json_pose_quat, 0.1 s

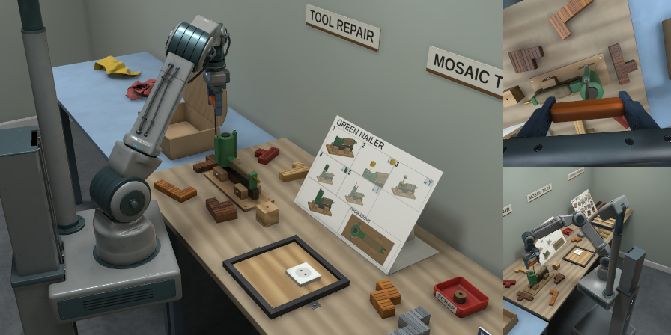R 400 429 270, -1 -1 -100, 1 100 -1, 83. Base. Camera -5 -1241 980, 26 84 -48, 95 -30 0
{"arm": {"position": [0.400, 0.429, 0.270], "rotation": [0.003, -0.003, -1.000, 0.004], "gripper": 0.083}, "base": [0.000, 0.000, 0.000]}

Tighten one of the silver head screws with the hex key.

{"arm": {"rotation": [0.002, 0.226, -0.974, 0.004], "gripper": 0.073}}
